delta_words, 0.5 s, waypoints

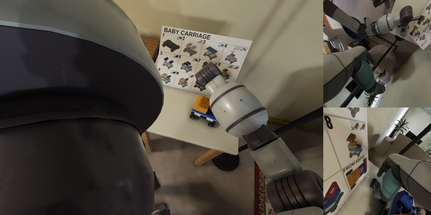R 321 656 390, 8 100 -1, 99 -8 -9, 10, tips 24 36 133, 26 78 135, 8 54 93. L 365 37 379, 84 44 32, 9 -69 71, 53, tips 22 -8 153, 21 -108 154, 9 -54 93. Base. Head 67 62. Camera 1444, 0 88 48, 100 0 0

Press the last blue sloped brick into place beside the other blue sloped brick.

R left 1 down 9 away 1 tipaway 0 close 1t500502500i500500500m501500500 L right 0 open 1t500500500i500499500m500500500 B500500500
